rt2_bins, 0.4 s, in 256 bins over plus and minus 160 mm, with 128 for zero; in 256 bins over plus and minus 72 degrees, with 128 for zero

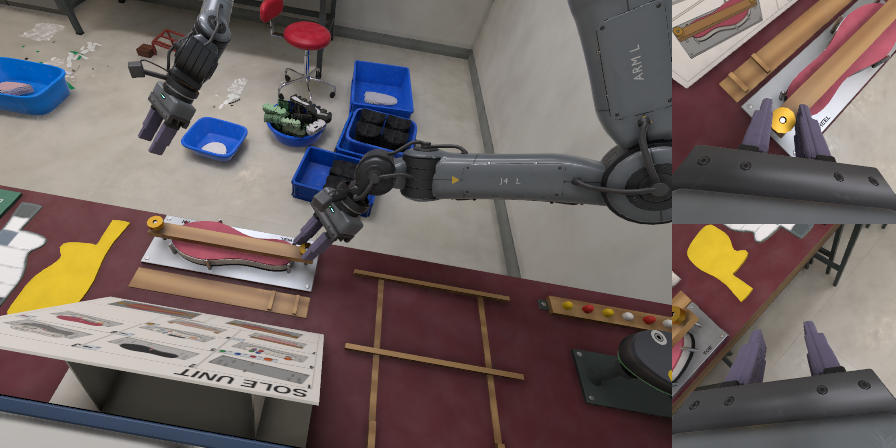R 482 -220 112, 70 0 -72, 0 -100 0, 47. L 359 193 81, 62 -13 -78, -21 -98 0, 29. Base. Camera 580 458 646, -44 -39 -81, -76 64 10

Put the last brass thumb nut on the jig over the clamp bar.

0 128 128 128 128 128 128 129 128 128 128 128 128 128 146 128 128 128
